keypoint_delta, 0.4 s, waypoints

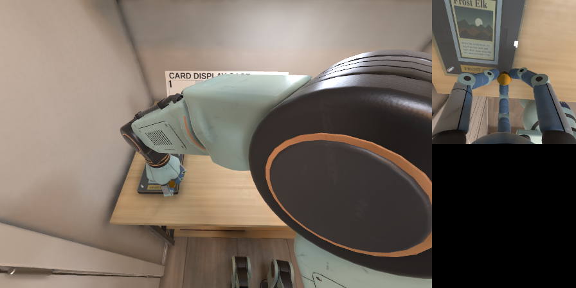R -145 522 244, 1 100 0, 91 -1 -42, 21, tips 0 -18 146, 16 10 147, -16 9 147. Base. Camera 571, 0 79 62, 100 0 0

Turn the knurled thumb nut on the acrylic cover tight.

R500499500487500473512500527t500495500i504503500m495502500 B500500500
